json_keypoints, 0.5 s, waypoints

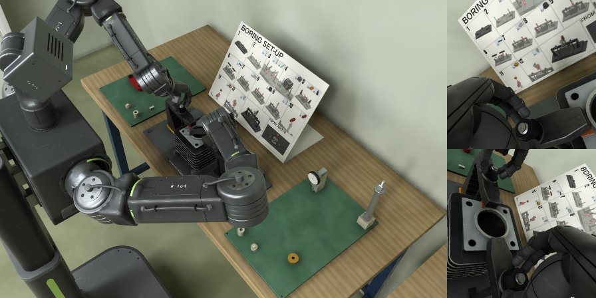R 461 -101 167, -2 -2 -100, 69 72 -3, 29, tips 13 19 104, 20 60 106, 5 61 105, -8 34 55, -18 33 49. L 463 88 167, -1 -1 -100, -95 -31 1, 27, tips 13 -20 104, 20 -60 105, 5 -60 105, -8 -34 55, -18 -33 49. Base. Camera -61 -804 1162, 40 51 -76, 79 -61 0
{"right": {"points": [463.4, -98.5, 286.9, 444.2, -118.6, 167.6, 478.0, -83.0, 166.3], "thumb": [12.8, 18.8, 104.3], "index": [20.1, 60.4, 105.5], "middle": [5.1, 60.6, 104.9], "ring": [-8.2, 33.7, 54.5], "little": [-17.8, 33.0, 49.2]}, "left": {"points": [464.8, 90.0, 286.5, 441.0, 81.2, 166.9, 486.0, 95.7, 166.2], "thumb": [12.8, -20.1, 103.8], "index": [19.5, -59.9, 104.8], "middle": [5.4, -60.0, 104.7], "ring": [-8.2, -33.9, 54.8], "little": [-17.9, -32.6, 49.4]}, "base": [0.0, 0.0, 0.000]}

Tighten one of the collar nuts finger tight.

{"right": {"points": [462.6, -98.9, 288.4, 470.2, -124.0, 168.5, 455.8, -74.9, 168.2], "thumb": [12.8, 18.1, 104.3], "index": [20.1, 61.2, 105.5], "middle": [5.0, 61.2, 105.5], "ring": [-8.4, 33.8, 56.3], "little": [-17.6, 32.9, 49.3]}, "left": {"points": [464.4, 89.2, 287.7, 440.9, 78.1, 167.8, 487.1, 100.3, 167.6], "thumb": [12.7, -17.0, 105.1], "index": [20.1, -61.3, 105.4], "middle": [5.4, -60.8, 105.2], "ring": [-8.2, -33.4, 56.1], "little": [-17.8, -32.6, 50.7]}, "base": [-0.2, -0.2, 0.000]}
